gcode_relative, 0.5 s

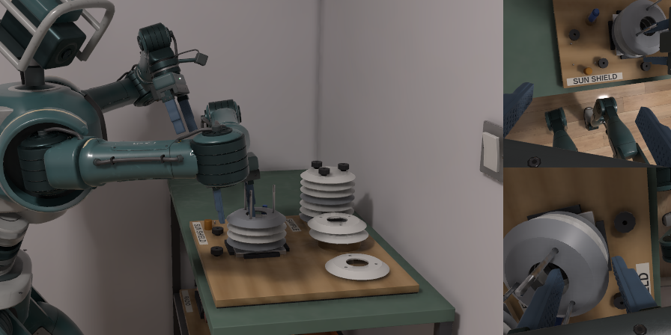R 413 -88 93, 13 0 -99, -99 5 -13, 52. L 344 110 240, 28 -29 -92, -38 -91 17, 110. Base. Camera 77 -1545 582, 24 94 -25, 97 -24 0

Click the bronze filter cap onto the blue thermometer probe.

T1 G91 G1 X-1.1 Y-0.3 Z21.3
T2 G91 G1 X4.0 Y-9.0 Z-22.9 A1.3 B-0.4 C-1.0 S70.0
